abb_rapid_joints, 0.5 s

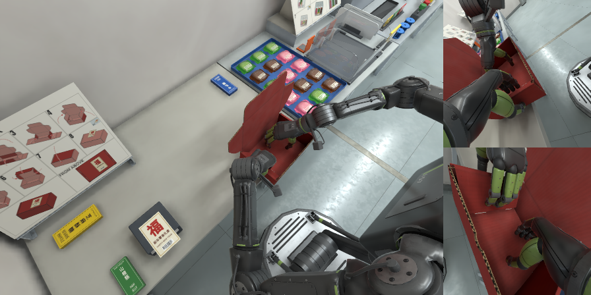R joints 51 36 -79 105 38 -51 31, 446 -45 798, 1 1 -100, 73 69 1, 56, tips 16 12 124, 21 82 125, 4 84 126, -12 83 121, -28 85 109. L joints 26 34 -37 106 69 -74 -42, 400 93 824, 1 -5 -100, -13 99 -5, 37, tips 16 -27 124, 21 -78 126, 4 -79 125, -12 -80 122, -28 -76 109. Torso joints 435. Base. Camera 249 422 1597, 37 -31 -87, -64 -77 0
T_ROB_R: MoveAbsJ [51.1,36.4,-79.4,105.3,38.4,-51.5,31.0], vmax, fine, tool0;
T_ROB_R: g_MoveTo 56.1;
T_ROB_R: Set_thumb [16.4,11.9,124.2];
T_ROB_R: Set_index [21.4,82.2,125.3];
T_ROB_R: Set_middle [3.7,83.8,126.2];
T_ROB_R: Set_ring [-12.3,83.5,121.5];
T_ROB_R: Set_little [-27.8,84.9,109.4];
T_ROB_L: MoveAbsJ [25.9,34.0,-37.3,106.0,69.2,-73.8,-41.8], vmax, fine, tool0;
T_ROB_L: g_MoveTo 36.5;
T_ROB_L: Set_thumb [15.6,-27.0,123.6];
T_ROB_L: Set_index [21.1,-77.9,125.5];
T_ROB_L: Set_middle [3.6,-79.1,125.5];
T_ROB_L: Set_ring [-12.1,-79.8,121.5];
T_ROB_L: Set_little [-27.7,-76.1,109.1];
Set_torso [434.6];
Set_base [0.0,0.0,0.0];

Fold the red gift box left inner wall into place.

T_ROB_R: MoveAbsJ [49.8,36.5,-80.0,104.9,37.3,-51.9,31.5], vmax, fine, tool0;
T_ROB_R: g_MoveTo 58.5;
T_ROB_R: Set_thumb [14.9,10.3,124.6];
T_ROB_R: Set_index [21.4,82.5,125.3];
T_ROB_R: Set_middle [3.7,84.2,125.6];
T_ROB_R: Set_ring [-12.2,83.3,121.4];
T_ROB_R: Set_little [-27.7,85.1,109.3];
T_ROB_L: MoveAbsJ [25.6,34.5,-37.4,106.4,68.8,-74.0,-41.5], vmax, fine, tool0;
T_ROB_L: g_MoveTo 17.0;
T_ROB_L: Set_thumb [16.2,-32.4,123.2];
T_ROB_L: Set_index [21.1,-72.0,125.1];
T_ROB_L: Set_middle [3.6,-76.9,124.5];
T_ROB_L: Set_ring [-12.1,-79.0,121.5];
T_ROB_L: Set_little [-27.7,-75.0,109.1];
